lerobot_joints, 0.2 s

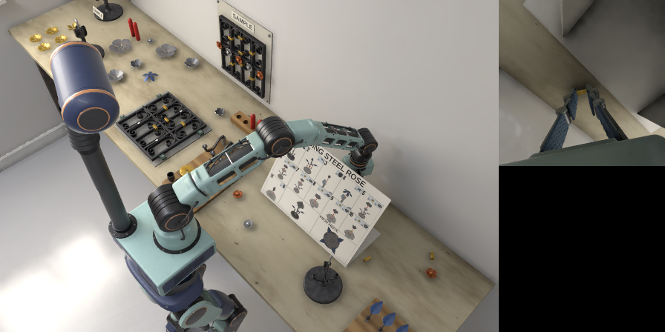R joints 16 62 -8 59 8 59 97, 643 -216 31, 0 0 -100, -86 51 0, 22. Torso joints 399. Base. Camera -289 -684 1468, 41 45 -80, 73 -68 0
{"j1.pos": 15.8, "j2.pos": 62.1, "j3.pos": -7.6, "j4.pos": 59.4, "j5.pos": 8.1, "j6.pos": 59.2, "j7.pos": 97.4, "grip.pos": 16, "t1.pos": 398.8, "forward.pos": 0.0, "left.pos": 0.0, "turn_left.pos": 0.0}

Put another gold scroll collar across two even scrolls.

{"j1.pos": 15.5, "j2.pos": 60.5, "j3.pos": -7.6, "j4.pos": 59.9, "j5.pos": 7.8, "j6.pos": 60.3, "j7.pos": 96.6, "grip.pos": 0, "t1.pos": 398.9, "forward.pos": -0.1, "left.pos": 0.1, "turn_left.pos": 0.0}
